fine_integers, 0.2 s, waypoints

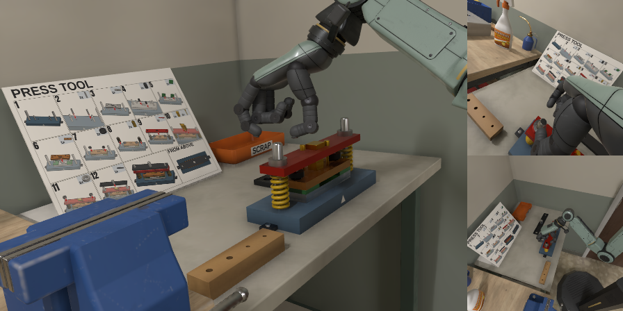R 354 310 153, -20 13 -97, 45 89 3, 31, tips 22 22 131, 21 91 132, 8 53 89, -13 49 80. Base. Camera -358 383 306, 97 0 -24, -2 -100 -8
35405,31044,15253,-6665,-28324,-1197,3063,2158,2199,13060,2150,9078,13218,780,5264,8949,-1344,4867,7951,0,0,0

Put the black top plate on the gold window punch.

35410,31050,15242,-6660,-28323,-1199,3037,2150,2190,13067,2145,9045,13245,781,5268,8974,-1350,4916,7882,988,0,-1
